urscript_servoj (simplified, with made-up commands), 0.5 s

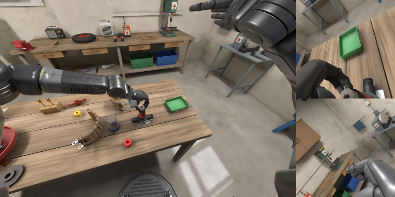R joints 99 53 -52 125 -147 91 -36, 512 -222 565, 87 49 -10, 49 -87 3, 96, tips 15 -12 123, 21 106 124, 4 106 125, -13 107 122, -28 104 102. L joints 110 27 -118 105 84 -32 25, 464 0 143, 0 0 -100, -53 85 0, 23, tips 14 -27 124, 24 -65 125, 6 -65 125, -10 -42 56, -22 -42 51. Torso joints 273. Base. Head -4 42. Camera 103 -8 584, 70 -6 -71, -8 -100 0
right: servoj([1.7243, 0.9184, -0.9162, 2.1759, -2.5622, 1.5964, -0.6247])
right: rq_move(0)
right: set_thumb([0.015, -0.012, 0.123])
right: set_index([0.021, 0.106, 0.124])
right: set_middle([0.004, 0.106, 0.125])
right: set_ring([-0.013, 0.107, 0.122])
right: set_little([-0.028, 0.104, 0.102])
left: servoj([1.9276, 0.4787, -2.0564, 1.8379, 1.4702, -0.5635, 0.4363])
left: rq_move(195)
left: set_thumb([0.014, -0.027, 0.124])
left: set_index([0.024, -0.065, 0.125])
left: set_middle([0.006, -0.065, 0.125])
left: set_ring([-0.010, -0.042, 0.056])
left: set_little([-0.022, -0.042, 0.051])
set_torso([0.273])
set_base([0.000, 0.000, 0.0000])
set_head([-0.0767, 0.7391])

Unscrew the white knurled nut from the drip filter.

right: servoj([1.7275, 0.9181, -0.9139, 2.1763, -2.5595, 1.5988, -0.6261])
left: servoj([1.7634, 0.3502, -1.8210, 1.9345, 0.9577, -1.3347, 1.6499])
left: rq_move(235)
left: set_thumb([0.017, -0.046, 0.118])
left: set_index([0.023, -0.054, 0.122])
left: set_middle([0.006, -0.056, 0.121])
left: set_little([-0.021, -0.042, 0.051])
